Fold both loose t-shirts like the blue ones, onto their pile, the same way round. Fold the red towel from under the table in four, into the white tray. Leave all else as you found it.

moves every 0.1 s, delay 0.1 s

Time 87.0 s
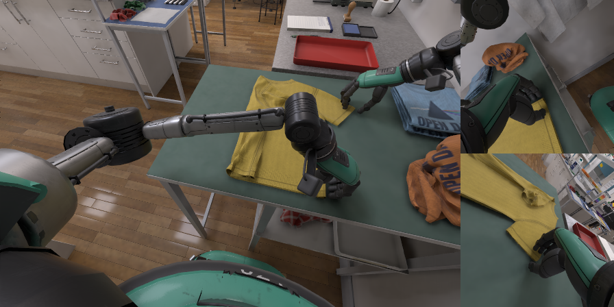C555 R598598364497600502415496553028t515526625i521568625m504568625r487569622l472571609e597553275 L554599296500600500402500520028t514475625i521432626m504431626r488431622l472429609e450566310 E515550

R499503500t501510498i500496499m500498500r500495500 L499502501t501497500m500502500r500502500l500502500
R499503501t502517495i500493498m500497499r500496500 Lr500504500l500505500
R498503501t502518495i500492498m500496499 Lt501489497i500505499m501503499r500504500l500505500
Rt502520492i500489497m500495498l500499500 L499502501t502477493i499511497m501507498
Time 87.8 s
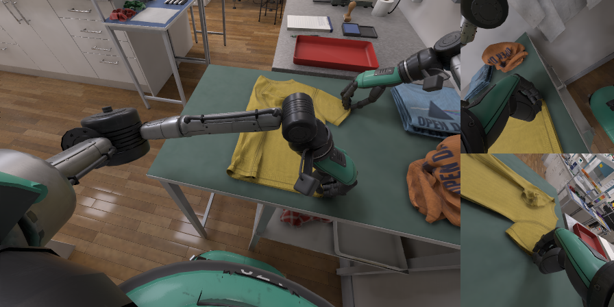C555 R597599365496600502415496553000t517548619i520560624m504558623r487561622l472563609e597553275 L553600296500600500402500520000t516454619i520443623m504443623r488441622l472440610e448566310 E515550

R499501501t501514494i500487496m500497499r500497500l500497500 L499500501t503486494i500513496m500504499r500503500l500503500
Rm500497499r500497500 L499500501t502485493i499514495m500505499r500503500l500503500
R498502501t502515492i500486495m500496499r500497500l500497500 Lt502484493i499515495r500503500l500503500
Lm500505498r500503500l500503500
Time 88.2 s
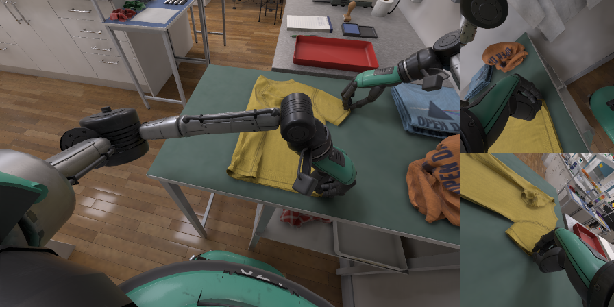C555 R597599365497600502415496553000t517548619i521560624m504557622r487558622l472560609e596553275 L553600296500600500402500520000t516454620i521443624m504444623r488444622l472443610e448566310 E515550

Ri499486495 Lt503483492i499516494m500505498r500503500
Rr500499500 Lt503482491m500506498l500502500
Rt501516492i499485495l501499500 Li498516494r500502499l500502500
Li498516494
Rm501497499r500499500 Lt502481491m500506498r500502500
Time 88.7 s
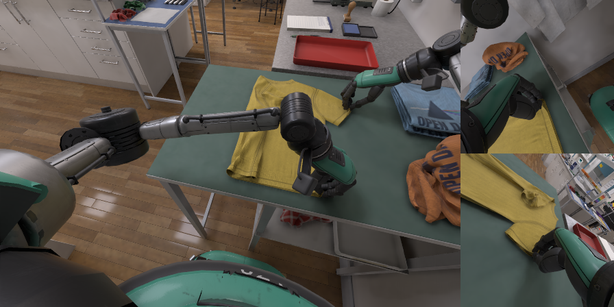C555 R596599365497600502415496553000t517548620i521559625m504555623r487556622l473558609e596553275 L553599296500600500402500520000t516454621i522444625m504446624r488448621l472446610e448566310 E515550

Rt502517492l500499500 Li498517493l500501500
Ri499485494r500499500 Lt503480490i497517493l500501500
Rm500496499r500499500l500499500 Lm501506497r500501500l500502500
R498500501i499484494 L499499500
R496493501 L498496501500500498500i498518493r500501500
R494486502499502499500t502517491r500499500l500499500 L498492501499500496500
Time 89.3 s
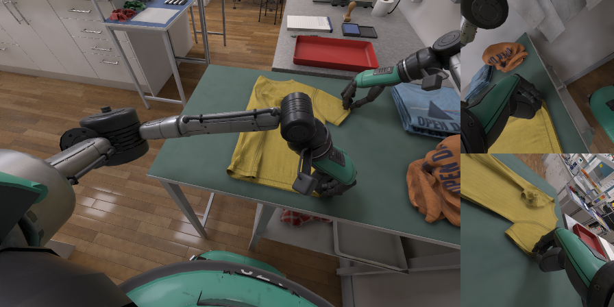C555 R596598365496600502415496553000t517549620i521559625m504555623r487554622l473556609e596553275 L553599296500600500402500520000t515454621i521445625m504447624r487450622l472448610e448566310 E515550

R493482502500503499500t502518491m500496498 L497491500499500495500t503479489
R491481501500502500500 L497491500499500495500m500506497r500501500
R487484502500502500500i499483493 L495491501499500495500
R483486505499502499500i499482493m501495498r500499500l500499500 L494492501499500494500
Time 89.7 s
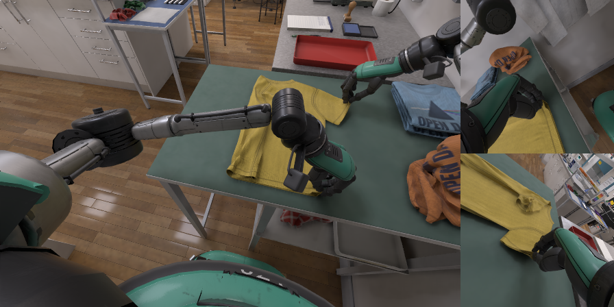C555 R593592366497600502417497555000t516549620i521560625m504555623r487554622l473556609e597553274 L552596296506600498402507520000t516454621i525446626m504447624r487451622l472449610e444566309 E515550

R480487505 L493492502499500494500
R479485505499501499500 L492492502499500494500
R481486505499502499500 L493493501498500494500l500501500
R480487505500502499500 L493493501498500494500
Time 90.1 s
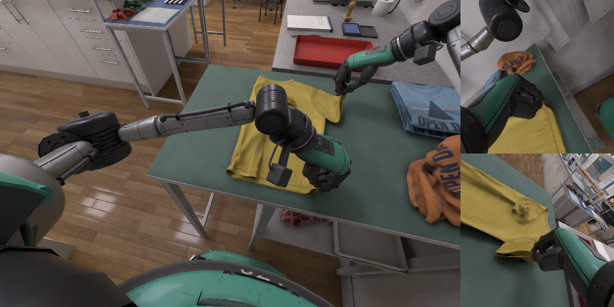C555 R584585368499600500418499558000t517550620i523559625m504555624r487553622l472555609e595552276 L549592297517599497403517520000t516454621i525446626m503447624r487451622l472449610e436567307 E515550

R475491506500501499500 L491494502499500494500
R471495507499501499500 L489496503499500494500
R470496507499502498500e491497506 L489497503498500494500
R470496507 L489497503498500494500
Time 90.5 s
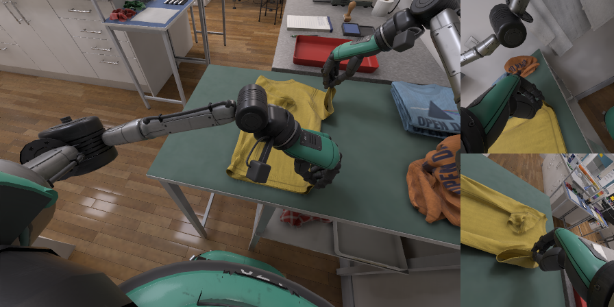C555 R573582371501600499420501559000t517550620i523559625m504555624r487553622l472555609e591551279 L545590298526597495405526519000t516454621i525446626m503447624r487451622l472450610e428568305 E515550

R471496506499501499500 L489496502499500494500
R471497506499502499500 L489497502499500494500
R471500506 L490500503499500494500
R472504506500501500500 L490503502498501494500
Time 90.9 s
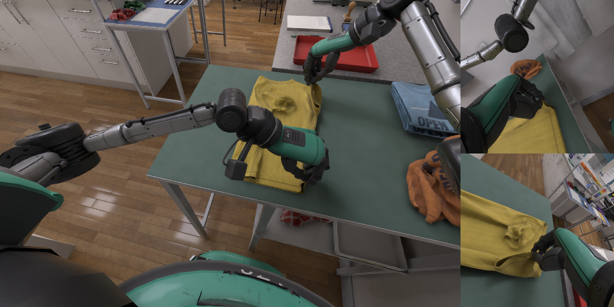C555 R560580374503600498421504561000t517550620i523559625m504555624r487553622l472555609e585551282 L541588299534594493408535519000t516454621i525446626m503447624r487451622l472450610e420568301 E515550

R472506506500502500500 L489504502498501494500
R472506506 L489503502499500495500
R473506506501501500500 L489503502499500495500
R474506506501502500500 L490504502498500494500
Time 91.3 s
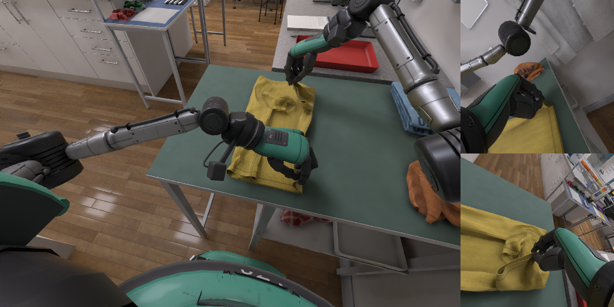C555 R548583376503600498422504563000t517550620i523559625m504555624r487553622l472555609e579551284 L537590300542590491412543519000t516454621i525446626m503448624r487451622l472450610e413569296 E515550

R477507504 L491506502498500494500
R480509504500501500500 L492507502499500495500
R482510504500502500500 L492507502499500496500
R481510504 L492507502499500496500
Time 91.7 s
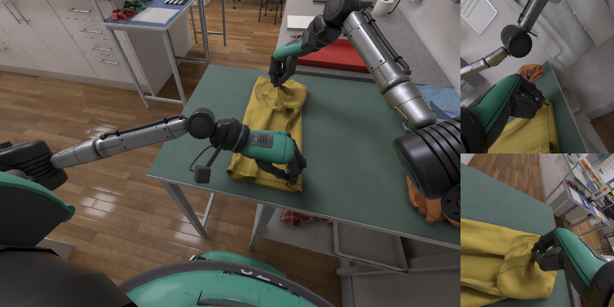C555 R539586378503600498424504565000t517550620i523559625m504555624r487553622l472555609e574551285 L533592301549587489415550518000t516454621i525446626m503448624r487451622l472450610e409569292 E515550

R482510503500501500500 L492507502499500496500
R484508503500501500500 L493506502499500496500
R491504501
R498501500501501500500
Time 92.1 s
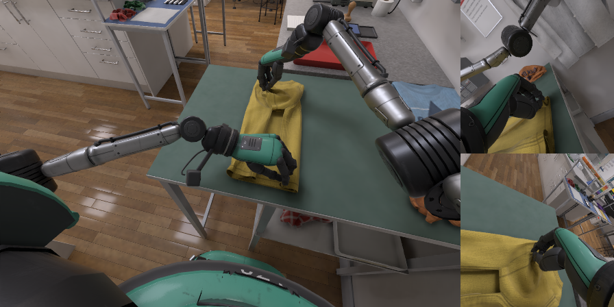C555 R531591380503600497425504566000t517550620i523559625m504555624r487553622l472555609e568551287 L530595302554583488419556517000t516454621i525446626m503448624r487451622l472450610e406571287 E515550

hold
hold
R500499500
hold
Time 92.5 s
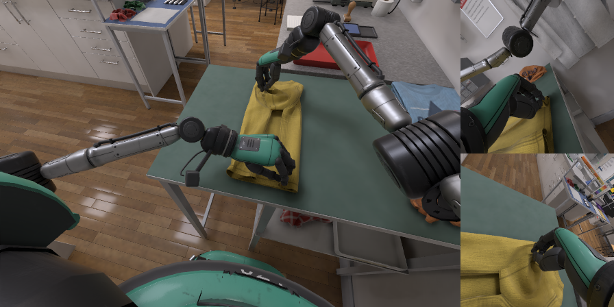C555 R531591380503600498426503567000t517550620i523559625m504555624r487553622l472555609e569552286 L530595302554583488419556517000t516454621i525446626m503448624r487451622l472450610e406571288 E515550

R499499500
hold
R500499500
hold
hold
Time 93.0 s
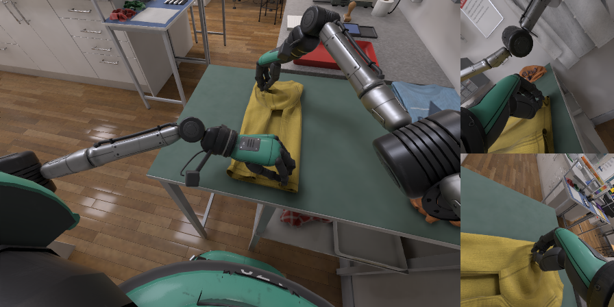C555 R531591380503600498426503567000t517550620i523559625m504555624r487553622l472555609e569552286 L530595302554583488419556517000t516454621i525446626m503448624r487451622l472450610e406571288 E515550

hold
R497502500 L498501500
R494505501e498496502 L495503501
R492507501e498496502 L494503501
R493507502e496496502 L495503501
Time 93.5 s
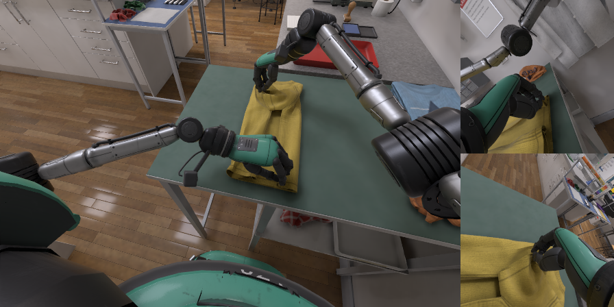C555 R529592380503600498426504567000t517550620i523559625m504555624r487553622l472555609e568551287 L528596302554583488419556517000t516454621i525446626m503448624r487451622l472450610e405570287 E515550

R493507502e495497502 L495503501
R494505502e495497502 L495503501
R496503500
L499500500
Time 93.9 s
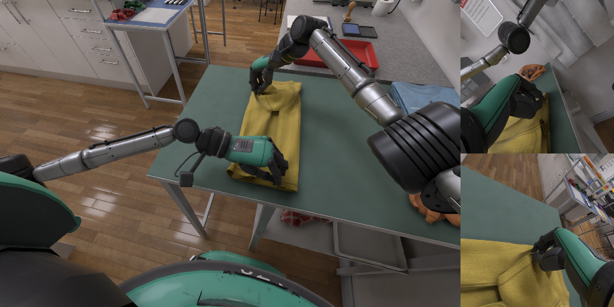C555 R526595381503600498426504567000t517550620i523559625m504555624r487553622l472555609e566550287 L527597303554583488419556517000t516454621i525446626m503448624r487451622l472450610e404570286 E515550

hold
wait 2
R500500500
R499500501t501515492i497484494m500495498 L499499500501500501500t502481491i495515493m501505498r500499500l500499500
R497500501t500503499i498491497m500499500r500504500l500504500 L496498501501500503500t500493497i496507496m501500500r500495500l500495500
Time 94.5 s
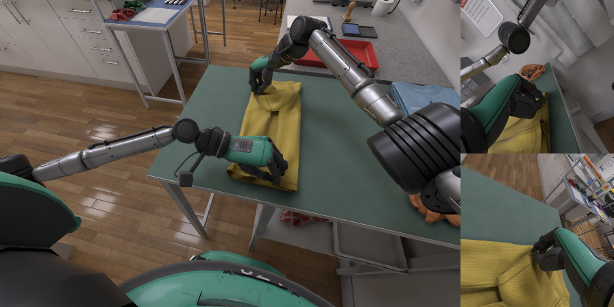C555 R526595381503600498426503567000t517550620i523559625m504555624r487553622l472555609e566550287 L526597303554583488419556517000t516454621i525446626m503448624r487451622l472450610e403570286 E515550

R496499502t499487503i499501499m500505501r500508500l500505500 L494497501501500505500t500508502i498498499m501494501r500494499l499489501e496489506
R496499502t499478504i499508500m500511502r500509500l500510500e497493503 L494496501501500507500t500519503i499489500m500488501r500485500l500486500
R496499502t499482503i499504500m500506501l500506500e497492503 L495496501502500510500t501515504i499495500m500494501r500492500l500495499
R497498501t499486502i500508501m500508501r500509500l501507500e498494503 L496496501503500512500t500514502i499492500m500492501r500491500l501492499
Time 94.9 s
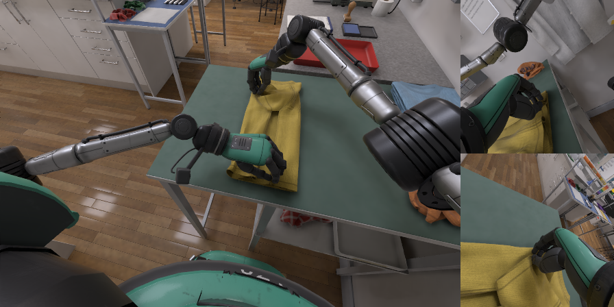C555 R524595382503600498425504567006t516539623i521560625m504560625r487560621l472560609e564548288 L524596303548587490415549518004t515461623i521442625m504441625r487444621l472440610e402566288 E515550

R496493500501502501500m500505500l500508500e505498500 L493494501503500514500i500494500m500494501r500493500l501492500
R494485499502506503500i500504500e515502498 L488490502503500516500m500495500r500493500
R500481493502509503500t500499500 L485487505503497515500
R514480483501511501500l500501500 L484486507502492510500
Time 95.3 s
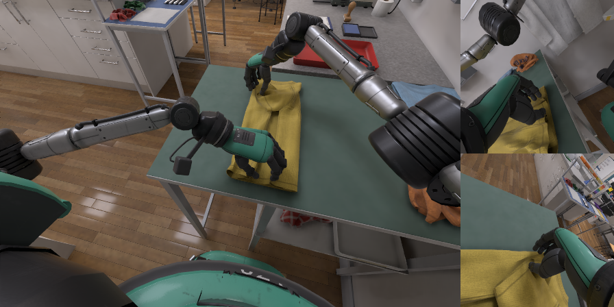C555 R522592382501600499428501570027t515525625i521568626m504568625r487568621l473570609e567547288 L520594304529595493407530519026t515474625i521432626m504433626r487433622l473430610e404561293 E515550

R525480477500513500500 L484486507500488507500
R527480475500513500500 L485486507500487506500
R527480476500513500500 L484486508500487505500
R527480476499513500500 L484486508500487505500
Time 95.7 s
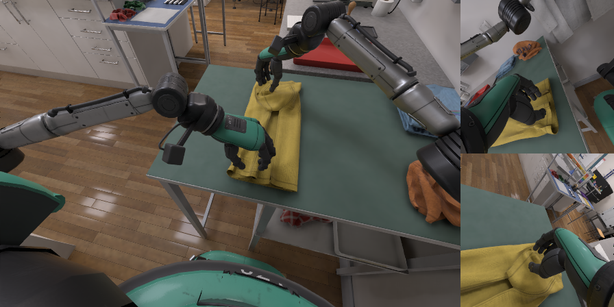C555 R531583374500600501442499582028t515525625i521568625m504568625r487569621l472571609e585551282 L512588307518598498402518504028t515474625i521432626m504432626r487431622l473429610e399554293 E515550

R527479476499513500500 L484486508500487505500
R528479477499514500500 L484486508500487505500
R522484482499511500500 L488489506500490504500
R511492491 L495495502
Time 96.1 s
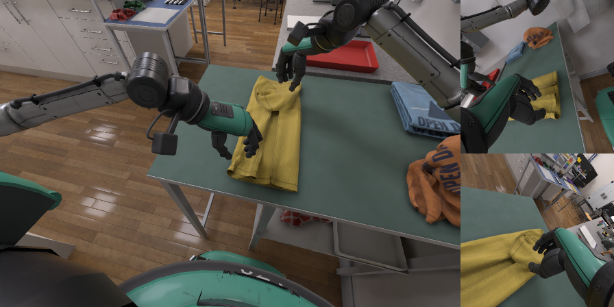C555 R544573362500600501462499593028t515525625i521568625m504568625r487569621l473571609e600551273 L504581312510599501402510483028t515474625i521432626m504432626r487431622l473429610e394547290 E515550

L498499501500499501500
hold
hold
hold
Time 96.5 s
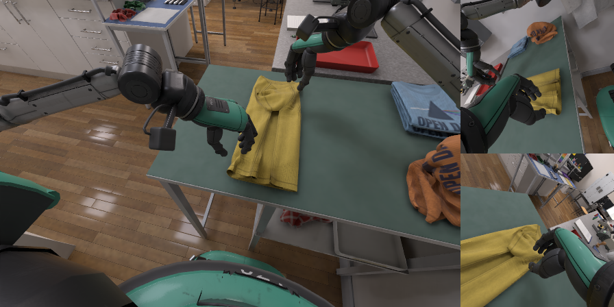C555 R545572361500600500464500593028t515525625i521568625m504568625r487569621l473571609e601550272 L503580312509600501402509480028t515474625i521432626m504432626r487431622l473429610e394547290 E515550

hold
hold
R500500500
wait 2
R500497499e497504499 L500497500
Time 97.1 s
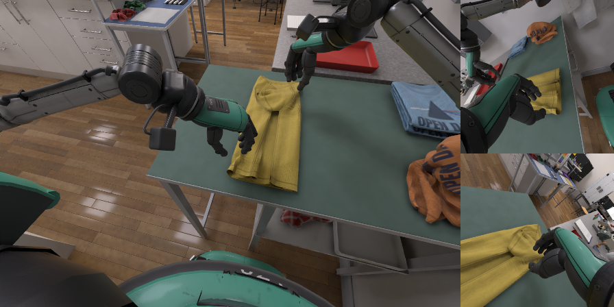C555 R545572361500600500464500593028t515525625i521568625m504568625r487569621l473571609e601550273 L503580312509600501402509481028t515474625i521432626m504432626r487431622l473429610e394547290 E515550

R500489499e491505499 L500490500501500500500e502500498
R500480499501500500500e486500498 L500482500e504499496
R500478499e485494497 L500479499e505494495
R500482500e486492497 L500481499e505492495
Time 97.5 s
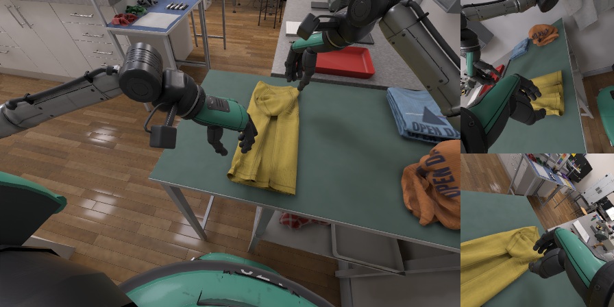C554 R546571363500600501464499593028t515525625i521568625m504568625r487569621l473571609e596557274 L504580314509600502402509481028t515474625i521432626m504432626r487431622l473429610e396552291 E515550

R500491500499500500500e487498498 L500489499e504499496
R500499501e490505500 L500498501499500500500e503505497
R500503501
hold
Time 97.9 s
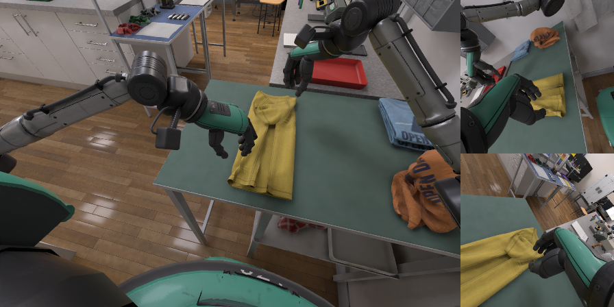C553 R546574364500600500464500593028t515525625i521568625m504568625r487569621l473571609e593561275 L504581315509600501402509481028t515474625i521432626m504432626r487431622l473429610e398557291 E515550

hold
hold
R497505481t500498500i500502500m500502500r500502500l500502500 L501503497500495501500t500502500i500498500m500498500r500498500l500498500
R494512463 L501508495500491502500
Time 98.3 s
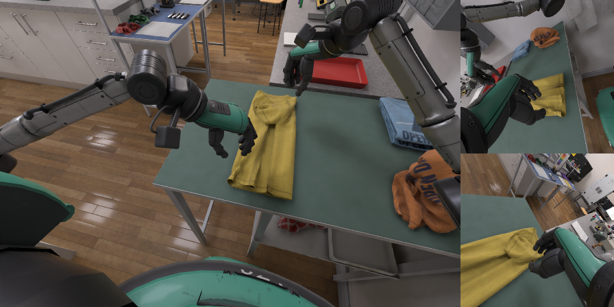C553 R546574361500600500464500593028t515525625i521569625m504569625r487569622l473571609e594563273 L505582315508600501403508478028t515475625i521431626m504432626r487431622l473429610e398557291 E515550

R494516456500499500500r500502500 L501509494499489503500m500498500
R495515456 L501509494499489503500
R494516457 L501510494499489503500
R493516457 L501509495500489503500
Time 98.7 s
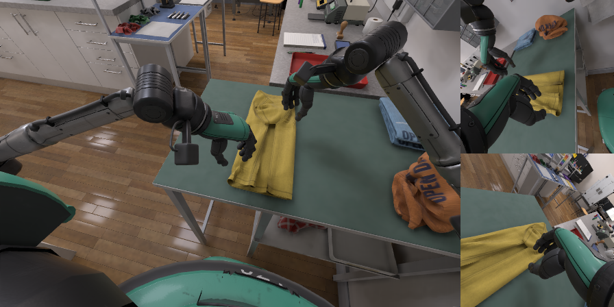C553 R544580345500600501463499593031t515524625i521570626m504570625r487571622l472573609e599569264 L505586313504600501407504464031t515476625i521430626m504430626r487429622l473428610e399558291 E515550

R493516457500499500500 L501509496500490503500
R494514460 L502509496499491503500
R496509475 L501506497499494502500
R499503492
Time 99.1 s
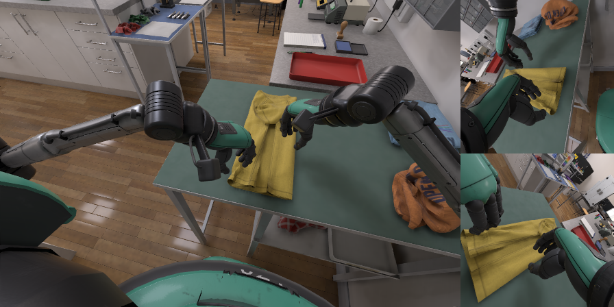C553 R541587327500600501463499593031t515524625i521570626m504570625r487571622l472573609e606575251 L505590311500600500413500450031t515476625i521430626m504430626r487429622l473428610e402562292 E515550

hold
hold
R500499500
R500500499
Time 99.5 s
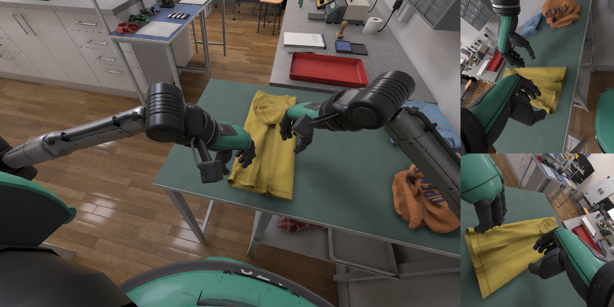C553 R541587326500600501462499593031t515524625i521570626m504570625r487571622l472573609e606575250 L505590311499600500413500450031t515476625i521430626m504430626r487429622l473428610e402562291 E515550

Re500497498 L500500499e499498497
R500501500e500493496 Le498494495
Re500490493 Le497489494
Re499488491 Le497487493
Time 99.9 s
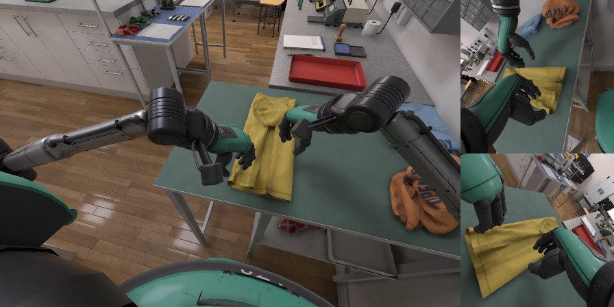C553 R541590327500600501462499593031t515524625i521570626m504570625r487571622l472573609e606576250 L505592311500600500413500450031t515476625i521430626m504430626r487429622l473428610e402564291 E515550

Re499486491 Le498486492
Re499486491 Le498486492
R500500499e499487492 Le498487493
Re499489494 L500500500e499489494
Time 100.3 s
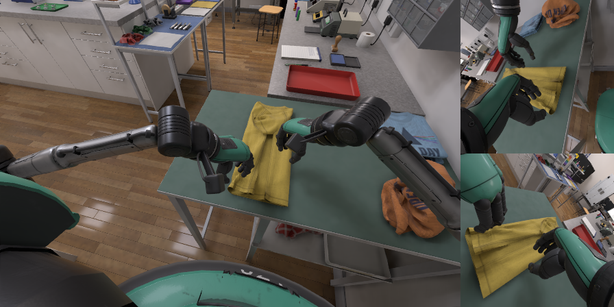C552 R541598329500600501462499593031t515524625i521570626m504570625r487571622l472573609e606578248 L506601314499600500413500450032t515476625i521430626m504430626r487429622l473428610e401565290 E515550

L500499500e499493496
R500500500 Le499497498
hold
hold
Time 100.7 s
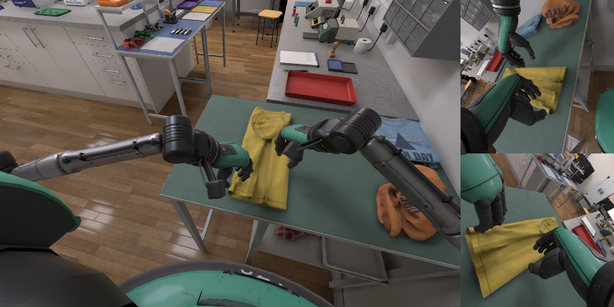C551 R542601330500600501462499593031t515524625i521570626m504570625r487571622l472573609e606578247 L506604314499600500413499450032t515476625i521430626m504430626r487429622l473428610e402566289 E515550

hold
hold
R498506488500499500500 L500505499501497499500
R496513475 L501511498501495499500
R495515470501499501500 L501513497500495499500
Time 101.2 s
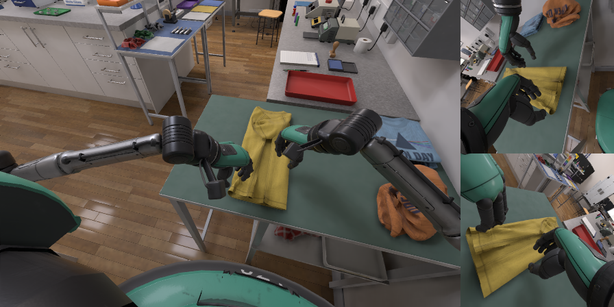C551 R541603326500600500462500592031t515524625i521570626m504570625r487571622l472573609e607579243 L506606314500600501415501448032t515476625i521430626m504430626r487429622l473428610e401567288 E515550

R495514471501499501500 L500512498501496499500
R495515471501498501500 L500512498501496499500
R495516472 L500512499501495498500
R495516472500499500500 L500512499501495498500
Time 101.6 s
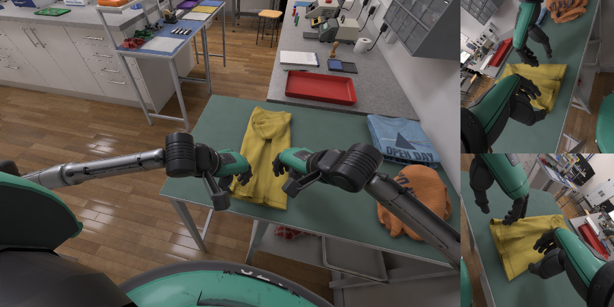C551 R539609315499600502460498592031t515524625i521570626m504570625r487571622l472573609e610580235 L506611313501600502418502443032t515476625i521430626m504430626r487429622l473428610e401569286 E515550

R495514473500499500500 L499512498500496499500
R497508483 L500507499500497500500
hold
R500500500
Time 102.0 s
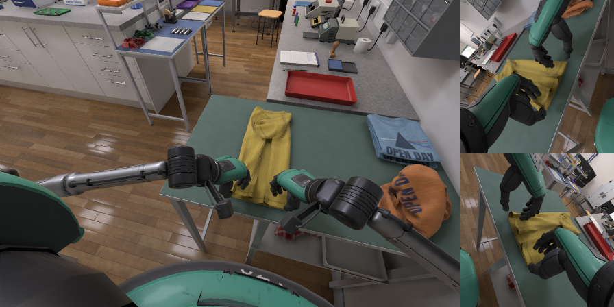C551 R537615305499600503459497591031t515524625i521570626m504570625r487571622l472573609e612580226 L506615313503600502422504438032t515476625i521430626m504430626r487429622l473428610e401571284 E515550

hold
hold
hold
R500510498502500501500 L499510499502500498500
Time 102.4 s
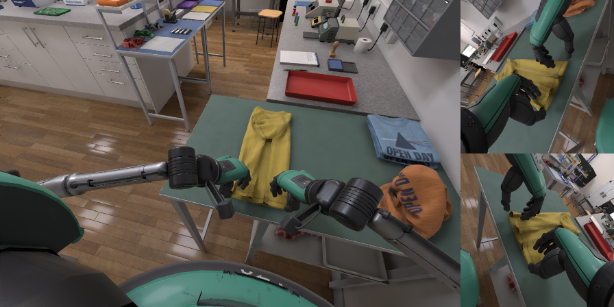C551 R537615305499600502459497591031t515524625i521570626m504570625r487571622l472573609e612580226 L506615313503600502422504438032t515476625i521430626m504430626r487429622l473428610e401571284 E515550

R501519496504499502500 L499519499502500497500
R501516496 L499516499501500498500
R501509499501500500500 L499509499501500499500
R500506501 L499507500
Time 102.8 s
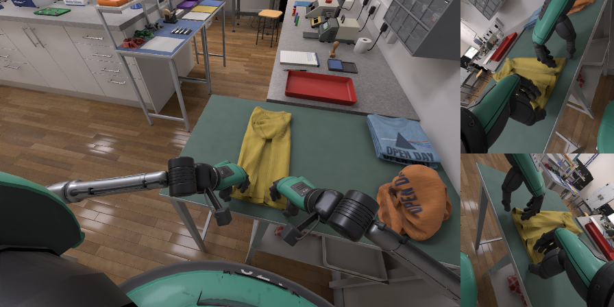C551 R538621304497600506458493591031t515524625i521570626m504570625r487571622l472573609e612580222 L506621313506600505422507438032t515476625i521430626m504430626r487429622l473428610e400572281 E515550

R500505500 L500506500
hold
hold
R500501500
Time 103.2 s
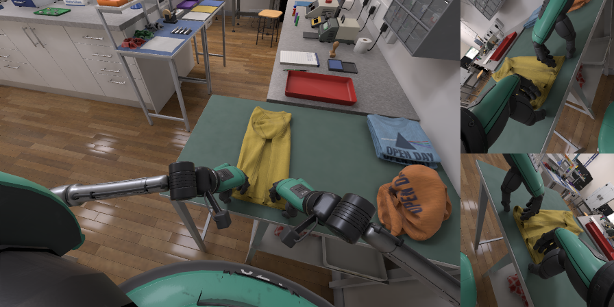C551 R538622304497600506459493591031t515524625i521570625m504570625r487571622l472573609e612580221 L506623313506600505422508438031t515476625i521430626m504430625r487429622l473428610e400572280 E515550

hold
Rt501503500i500497500m500497500r500497500l500498500 Lt500497500i500504500m500503500r500503500l500502500
Rt501505499i500498500m500499500r500494500l500494500 Lt500495499i500503499m500501499r500507500l500506500
R500501501t501511498i500495499m500498499r500494500l500494500 L501500501t500497500i500503500m500502500r500502500l500501500
R500501501t501518495i500491497m500495498r500495500l500495500 Lt500498500r500505500l500505500
R500501501t501516496i500491498 L501500501t501492498i500505499m500502500
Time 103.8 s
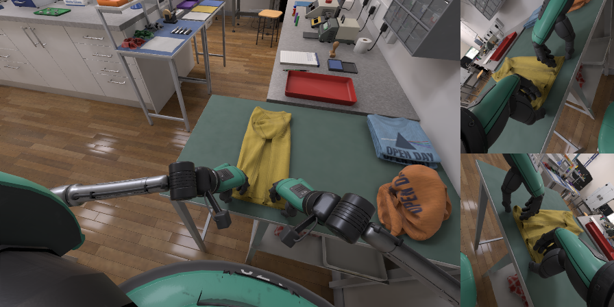C551 R538623304497600506459493591024t515529624i521568625m504569625r487566622l472568609e612580221 L506623313506600505422508438026t515473624i521433625m504432625r487434622l473431610e400572281 E515550

R499500501t499497502i500498501m500497501r500498500l500498500 Lt500499500i500502500r500502500l500502500
R499500501t499493504i500501502m500498502r500496500l500496500 L501501501t500497500i500505500m500505500r500504500l500505500
Rt499494503i500499501m500498501
R499500501t500501501i500497501m500496501r500495500l500495500 L501500500t500497500i500505500m500504500r500505500l500506500
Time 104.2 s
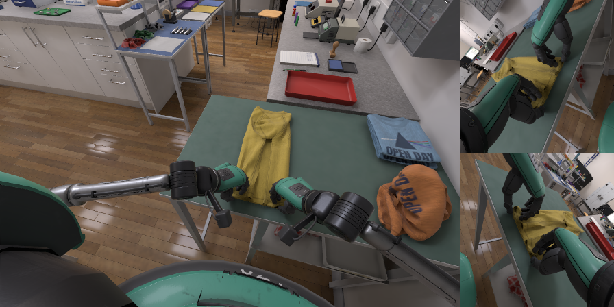C551 R537623305497600506459493591012t515535624i521561625m504564625r487562622l472564609e612580222 L506623313506600505422508438019t515470624i521436625m504434625r487437622l473435610e400573281 E515550

R499501501t500503500i500497501m500495500 Lt500497500i500506500m500505500r500504500
R499501501t500505500i500496500m500495500r500495500l500495500 L501501501t500497500i500506500m500505500r500505500l500505500
R500501501t500505500i500495500m500494500r500495500l500494500 Lt500497500i500506499m500505500r500505500l500506500
Rt500505500i500495500m500494500r500495500l500494500 Lt500497500i500507499m500505500r500506500l500506499
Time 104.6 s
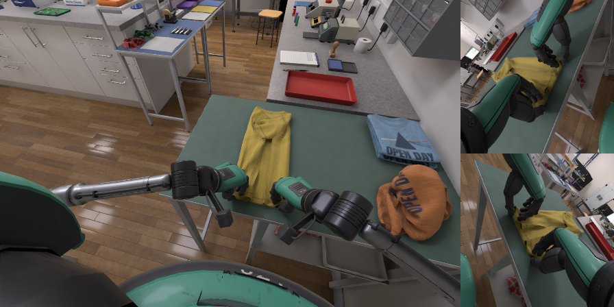C551 R537622305497600506459493591007t515537625i521557626m504560626r487557622l472559610e611581222 L507623314506600505422508438011t515466624i521441626m504440625r487443622l472441610e401573281 E515550

R500502500t500505500i500494500m500494500r500495500l501494500 L500501500t499497501i500507500m500505500r500506500l500506499
Rt500507499i500493499m500493499r500495500l501494500 Lt499496500m500505500r500506500l500506500
Ri500492498m500493499r500495500 Lt500495500i500507499m500506500r500505500
Ri500494498m500497498 Lt500494500i500507498m500506500
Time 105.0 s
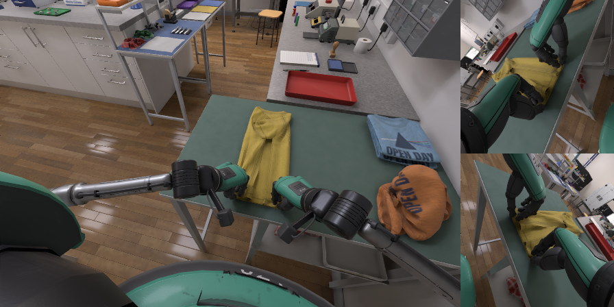C551 R537622306497600507459493591000t515539626i521554627m504556626r487550622l472551610e611581223 L507623314506600505422508438002t515463625i521447626m504445626r487450622l472449609e401573281 E515550

Rt501518493i499488496m500494497 Lt500494500m500507499
Rt503530487i498482493m501492496 Lt500493500m500502499
Rt504535483i498479491m501491496 Lt500492498i500502499m500504498
Lt502482493i499508497m501506497
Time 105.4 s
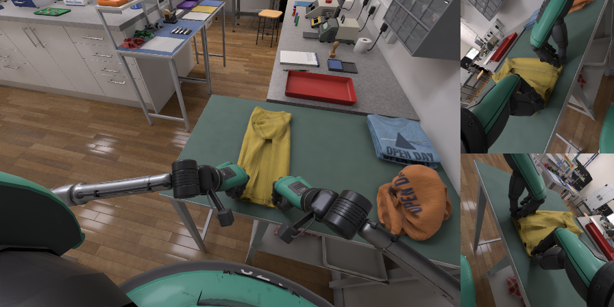C551 R537622306497600506459493591000t515542625i522553626m504552625r487547622l473549610e611581223 L507623314506600505422508438000t515460626i521451625m504449626r487453622l472451610e401573281 E515550

L499501500t504470487i498515493m501511496
Lt505465483i497518491m501511495
Rt505532484
Lt506469485
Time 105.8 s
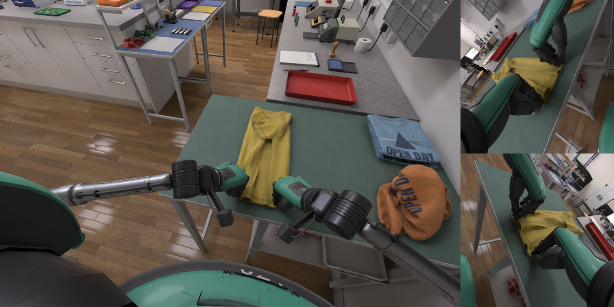C551 R537622306497600506459493591000t514543625i520552626m504553625r487547622l473549610e611581223 L507623314506600505422508438000t512454624i521452625m503451626r487453622l472452610e401573281 E515550

hold
Lt506473486
R500500500t505530485i499481492m500492496l500501500 L500499501t506475487i497516492m503509495l500499500
R500496500498500500500t504518492i500489496m500497498r500505500l499505500 L500495501499500501500t505488494i499505497m502503497r500495500l499495500
